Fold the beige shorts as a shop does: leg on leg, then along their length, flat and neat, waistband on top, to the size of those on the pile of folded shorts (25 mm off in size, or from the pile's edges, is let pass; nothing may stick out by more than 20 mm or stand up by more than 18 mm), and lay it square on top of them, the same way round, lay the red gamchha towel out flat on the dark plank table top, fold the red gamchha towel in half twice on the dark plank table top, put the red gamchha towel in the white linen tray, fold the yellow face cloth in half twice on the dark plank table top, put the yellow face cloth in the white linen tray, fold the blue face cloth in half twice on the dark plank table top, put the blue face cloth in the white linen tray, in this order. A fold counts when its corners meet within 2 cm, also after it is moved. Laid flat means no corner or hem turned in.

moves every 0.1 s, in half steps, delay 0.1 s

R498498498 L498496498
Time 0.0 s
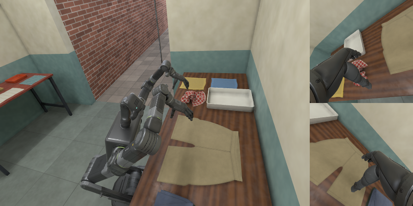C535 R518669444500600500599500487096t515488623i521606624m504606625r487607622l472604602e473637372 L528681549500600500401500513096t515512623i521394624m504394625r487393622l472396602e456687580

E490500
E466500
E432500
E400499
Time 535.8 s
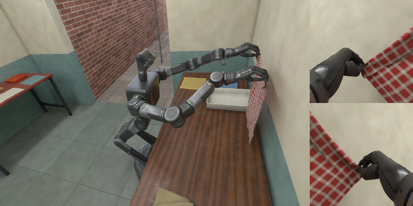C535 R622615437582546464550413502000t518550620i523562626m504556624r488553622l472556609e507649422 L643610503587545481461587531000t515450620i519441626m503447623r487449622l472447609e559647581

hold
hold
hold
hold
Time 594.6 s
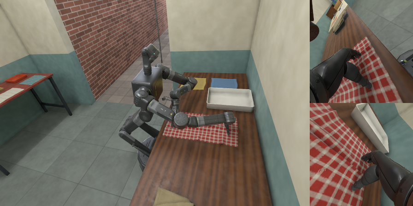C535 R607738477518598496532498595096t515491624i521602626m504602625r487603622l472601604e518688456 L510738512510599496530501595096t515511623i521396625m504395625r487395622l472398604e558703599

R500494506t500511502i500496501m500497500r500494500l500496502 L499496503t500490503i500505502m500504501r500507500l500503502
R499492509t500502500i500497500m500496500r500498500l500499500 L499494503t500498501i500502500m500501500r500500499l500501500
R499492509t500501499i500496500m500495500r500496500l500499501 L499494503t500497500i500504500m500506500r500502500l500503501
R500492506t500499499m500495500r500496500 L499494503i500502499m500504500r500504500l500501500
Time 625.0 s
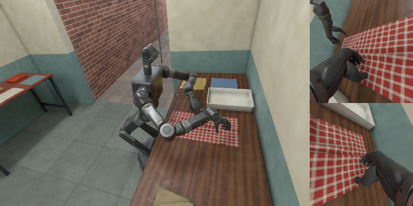C535 R588727464503599487585505552051t515517624i521582625m504583625r487582622l473584609e494689433 L553728519507599508465495593036t515479625i521428626m503428625r487427622l472425610e562695613

R476500491501526504500i500499500m500498500 L555500501501472502500t500502500i500498500m501498500l500498500
R476502491502526506500i500498500m500497500r500498500l500498500 L553500502503472501500
R478502490502528506500t500504500m500499500 L552502500503474501500m500499500
R480502490501528504500t500501500i500498500m500498500r500498500 L552504500501474502500t500501500i500499500r500499500
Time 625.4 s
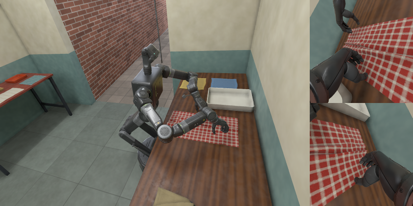C535 R583728462497599488593507536051t515514624i521580625m504580625r487580622l473582609e490689431 L564728519503599510448493585040t515481625i521426626m504426625r487425622l472423610e562694612

R480504492501526504500t500503500i500498500 L552506500501472502500
R479506492501526504500t500508499i500495499m500497499r500498500l500499500 L552506500501472502500
R479506492501526504500t500501500i500499500m500499500 L551506500501472504500
R479508494501528504500i500499500m500499500l500498500 L551508500501472504500m500499500l500499500
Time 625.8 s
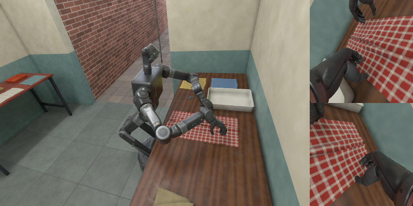C535 R579729460493599490598509518042t515520624i521576625m504578625r488578622l473581609e488689430 L575730519499599511433491574041t515481625i521425626m504425625r487424622l472423610e562694610

R481508494501526504500i500501500r500499500 L550508498501472504500
R482510495502526506500t500499500i500499500m500498500r500499500 L550510498501472502500
R484510495504526505500r500499500l500499500 L549510497501472502500
R484510497503526503500 L546510498501472504500
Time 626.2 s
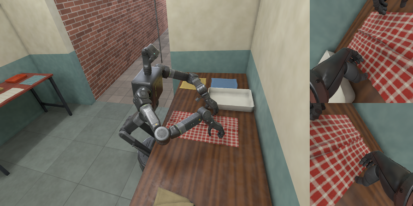C535 R575731458488599493599512500044t515518624i521576625m504576625r488577622l473579609e486690429 L585732518494599512420488559041t515481625i521425626m504424625r487424622l472422610e562694606

R487508498501522504500 L537508496501476504500
R489506497501516502500 L527506500501482502500e503492482
R494504500501508502500 L515502499
R496500501
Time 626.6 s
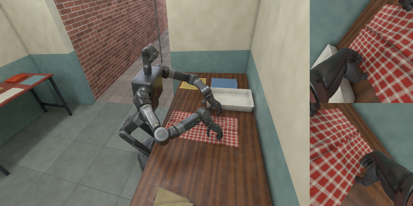C535 R573733458486599497598514487043t515518624i521576625m504576625r488577622l473579609e485692429 L592734517490599511413486547041t515481625i521425626m504424625r487424622l472422610e563694602

hold
hold
L499500503
hold
R499498503
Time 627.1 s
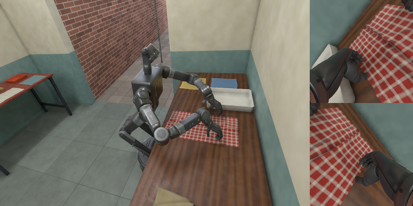C535 R573733458485599497598514486043t515518624i521576625m504576625r488577622l473579609e485692429 L592734517490599511413486547041t515481625i521425626m504424625r487424622l472422610e563693601

R499506503 L499504503
R499514503 L499512503
R499520503 L501518502500498500500
R499518503 L501520502
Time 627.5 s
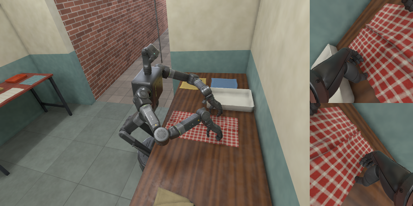C535 R573735458485599497598514487043t515518624i521576625m504576625r488577622l473579609e484692430 L592735517490599511413486547041t515481625i521425626m504424625r487424622l472422610e562694602

R499518503 L500518500
R499516503 L499516503
R499510503 L499510503
hold
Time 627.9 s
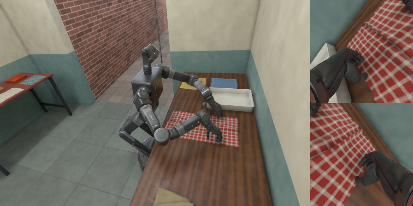C535 R573739458485599497598514487043t515518624i521576625m504576625r488577622l473579609e484694430 L592739517490599511412486546041t515481625i521425626m504424625r487424622l472422610e562696601

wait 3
R499498503
L499498503
R499500503 L499500503
R499500503
R499502503 L499500503
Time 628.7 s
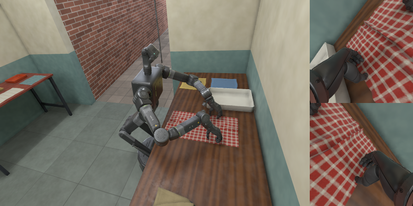C535 R573740458485599497598514487043t515518624i521576625m504576625r488577622l473579609e484694430 L592740517490599511412486546041t515481625i521425626m504424625r487424622l472422610e561696601

L499500503
R498502501
L499500503
R496502501
Ri500501500
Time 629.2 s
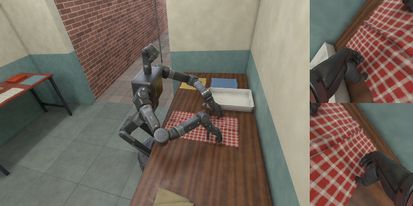C535 R573741458486599497598514487043t515518624i521575625m504576625r488577622l473579609e484695430 L592740517490599511412486546041t515481625i521425626m504424625r487424622l472422610e561696601

hold
hold
L499500504
R497500499 L501500510
L502500514
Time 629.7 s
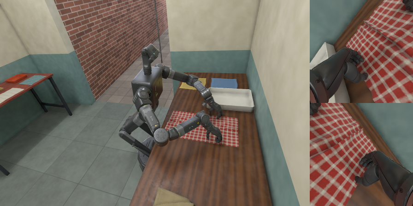C535 R573741458486599497598514487043t515518624i521576625m504576625r488577622l473579609e484695430 L592741517490599511412486546041t515481625i521425626m504424625r487424622l472422610e561696602

R497502497i500501501 L504500518i499499500
L503500516
R497500497 L503500516
L503500516
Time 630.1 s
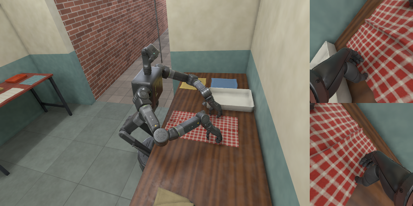C535 R573741458486599497598514487043t515518624i521576626m504576625r488577622l473579609e483695430 L593741520490599511412486546041t515481625i521425625m504424625r487424622l472422610e561697604

R496502495i500501500 L504500518
L504498518
R495500497 L503500516
R495500497 L502500514
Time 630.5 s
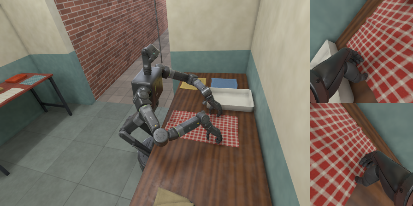C535 R572741457486599497598514487043t515518624i521576626m504576625r488577622l473579609e483694430 L594741523490599511412486546042t515481625i520425625m504424625r487424622l472422610e561697607

hold
Li500499500
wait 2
R498490501 L499488503i501499500
R498478501498502501500 L499476503
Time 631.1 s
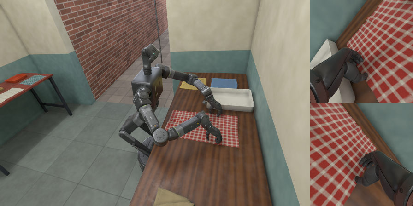C535 R572740456486599497598514487043t515518624i521576626m504576625r488577622l473579609e483694430 L594741524490599511412486546042t515481625i521424625m504424625r487424622l472422610e561697608

R499462503 L498462501500502500500
R497456505 L498458501i500501500
R492460509i500499499 L493460504
R487468517 L488466508
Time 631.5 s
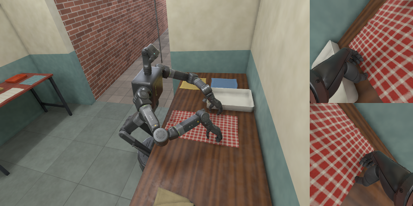C535 R572735456485599496598514486044t515518624i521577626m504576625r488577622l473579609e483692429 L594735524490599511413486547042t515481625i522424625m504424625r487424622l472422610e562694608

R479472526 L479470513
R471474535 L475474519
R462478544 L466480524
R457484550 L462484525
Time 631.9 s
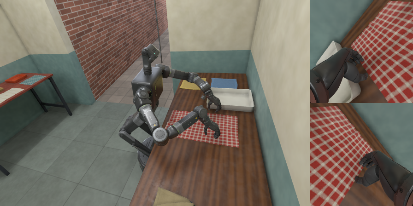C535 R568730461486599496598514486043t515518624i521576625m504576625r488577622l473579609e483691428 L591729526490599511413486547042t515481625i522424625m504424625r487424622l472422610e563693610

R460490547 L463490523
R468494538 L473494519
R482496523 L483498512
hold
